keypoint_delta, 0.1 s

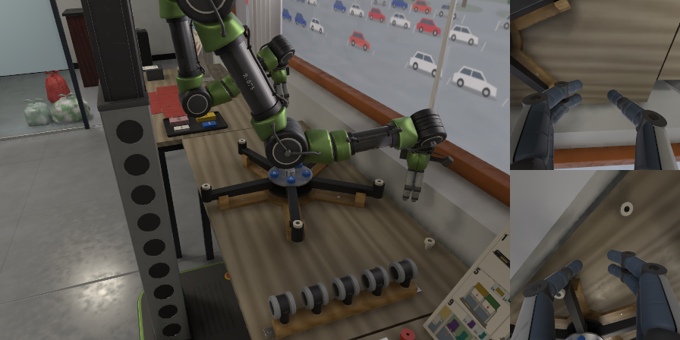R 426 609 904, -1 100 -1, -36 -1 -93, 36, tips 0 -27 145, 12 26 146, -12 26 147. L 86 518 1426, 9 99 8, -22 -6 98, 36, tips 0 27 145, 12 -26 146, -12 -27 147. Base. Camera 740, -2 50 86, 100 3 0

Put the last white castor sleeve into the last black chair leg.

R525525434507500506496502501t500500500i500501500m500500500 L500500500499500504501500496t500500500i500500500m500499500
